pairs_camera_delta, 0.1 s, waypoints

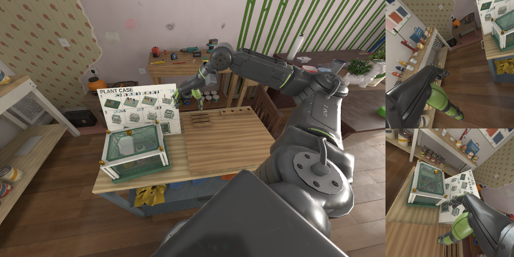R -17 -92 538, 0 67 74, -98 -16 14, 84, tips 15 -3 124, 23 96 126, 6 96 125, -10 40 66, -21 40 59. L -493 298 113, 0 67 74, 63 58 -53, 96, tips 15 12 123, 21 -106 124, 4 -106 125, -13 -107 122, -28 -104 102. Base. Head -39 48. Camera 629, 0 -67 -74

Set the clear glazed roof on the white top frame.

R: position x=+24 y=-3 z=+8 rotation rx=-0.4 ry=-0.1 rz=+0.0 grip=-1 thumb thumb_x=+0 thumb_y=+1 thumb_z=+0 index index_x=+0 index_y=+0 index_z=+0 middle middle_x=+0 middle_y=-1 middle_z=+0 ring ring_x=+0 ring_y=+0 ring_z=+0 little little_x=+0 little_y=+0 little_z=+0 | L: position x=-1 y=+0 z=+0 | base forward=+0 left=+0 turn_left=+0.0 | head pan=+0.2 tilt=+0.0
